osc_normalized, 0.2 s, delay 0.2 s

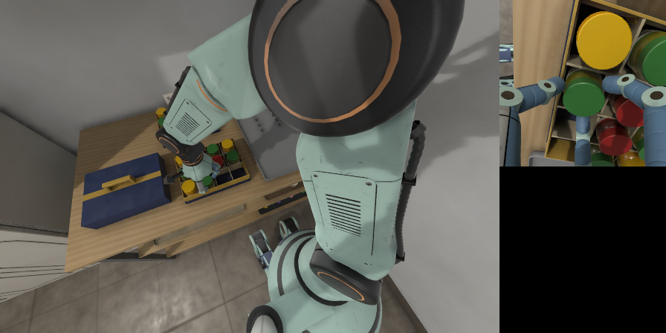R 323 237 884, -2 0 -100, 96 -27 -2, 48, tips 0 -31 146, 28 17 146, -28 17 147. Base. Camera 36 185 1433, 44 -19 -88, -39 -92 0

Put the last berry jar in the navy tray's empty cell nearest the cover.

[-0.002, -0.003, 0.048, 0.000, 0.000, 0.000, 0.17, 0.000, 0.000, 0.000, 0.000, 0.000, 0.000, 0.005, -0.006, 0.000, 0.000, 0.000, 0.000]
